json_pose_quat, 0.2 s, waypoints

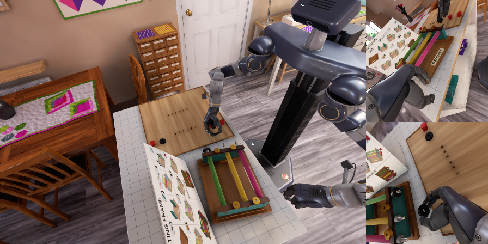R 441 -74 940, 10 90 -43, 57 -41 -72, 29, tips 14 23 124, 23 68 125, 6 67 125, -10 43 56, -22 42 51. L 384 362 962, 0 0 -100, -64 77 0, 32, tips 15 -23 124, 24 -70 125, 6 -70 125, -10 -40 66, -21 -39 59. Base. Camera 805 379 1715, -25 -60 -76, -87 49 -10
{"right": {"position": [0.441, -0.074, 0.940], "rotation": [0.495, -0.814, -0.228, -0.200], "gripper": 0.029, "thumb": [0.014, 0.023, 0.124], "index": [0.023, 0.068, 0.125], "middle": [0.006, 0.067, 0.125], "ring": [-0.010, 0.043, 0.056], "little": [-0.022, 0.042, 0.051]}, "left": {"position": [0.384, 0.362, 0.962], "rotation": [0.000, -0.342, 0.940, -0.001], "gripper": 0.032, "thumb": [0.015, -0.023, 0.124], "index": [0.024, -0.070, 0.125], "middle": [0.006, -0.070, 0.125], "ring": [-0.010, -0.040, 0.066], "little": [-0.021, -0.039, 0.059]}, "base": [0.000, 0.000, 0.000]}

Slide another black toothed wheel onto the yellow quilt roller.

{"right": {"position": [0.440, -0.068, 0.941], "rotation": [0.544, -0.790, -0.175, -0.223], "gripper": 0.014, "thumb": [0.016, 0.037, 0.121], "index": [0.022, 0.060, 0.123], "middle": [0.006, 0.062, 0.123], "ring": [-0.010, 0.044, 0.055], "little": [-0.021, 0.041, 0.051]}, "left": {"thumb": [0.016, -0.023, 0.124], "index": [0.024, -0.070, 0.126], "ring": [-0.010, -0.040, 0.067]}}
